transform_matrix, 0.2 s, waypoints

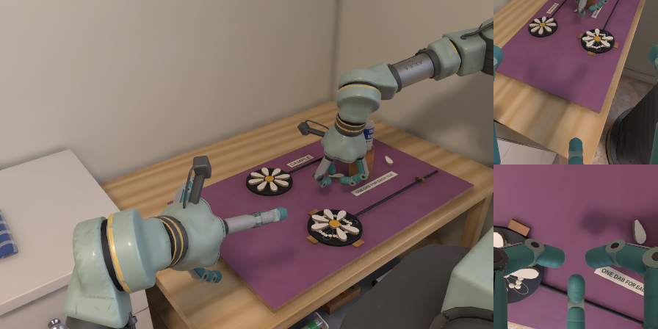R 510 -257 870, 22 -6 -97, -10 -99 4, 24, tips 0 -20 133, 17 9 133, -18 11 133. L 416 127 1016, 29 -83 -48, -78 -49 39, 142, tips 0 82 147, 71 -41 147, -71 -41 147. Base. Camera 12 445 1430, 64 -57 -52, -68 -73 -3
right matrix: 0.970 -0.096 0.222 0.510 -0.084 -0.995 -0.062 -0.257 0.227 0.041 -0.973 0.870; gripper: 0.024; thumb: 0.000 -0.020 0.133; index: 0.017 0.009 0.133; middle: -0.018 0.011 0.133
left matrix: 0.559 -0.778 0.286 0.416 -0.263 -0.494 -0.829 0.127 0.786 0.388 -0.481 1.016; gripper: 0.142; thumb: 0.000 0.082 0.147; index: 0.071 -0.041 0.147; middle: -0.071 -0.041 0.147
base: 0.000 0.000 0.000

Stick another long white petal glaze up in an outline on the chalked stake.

right matrix: 0.958 -0.258 0.126 0.544 -0.243 -0.962 -0.126 -0.322 0.153 0.090 -0.984 0.874; index: 0.017 0.010 0.132; middle: -0.017 0.010 0.133
left matrix: 0.561 -0.777 0.285 0.416 -0.264 -0.494 -0.829 0.127 0.785 0.389 -0.482 1.015
